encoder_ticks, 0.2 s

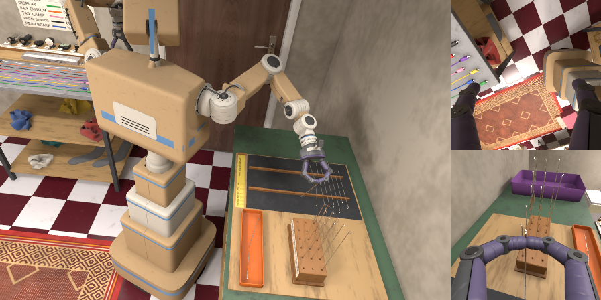R joints 101 5 111 122 1 16 12, 21 -676 240, -74 -55 -39, -59 81 -3, 0, tips 0 -6 129, 0 5 130. L joints -24 133 19 101 -69 35 -146, 348 469 244, 0 0 -100, -1 -100 0, 126, tips 0 75 146, 0 -74 147. Torso joints 541. Base. Camera -798 -649 1030, 68 28 -68, 46 -88 9
3196,2103,3311,3432,2063,2235,2183,0,0,-6,129,0,5,130,1779,3562,2263,3200,1265,2446,390,126,0,75,146,0,-74,147,541,0,0,2048

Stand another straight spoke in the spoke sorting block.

3048,2088,3360,3456,1963,2198,2275,0,0,-4,128,0,2,128,1778,3561,2263,3200,1266,2446,390,126,0,75,146,0,-74,147,541,0,0,2048
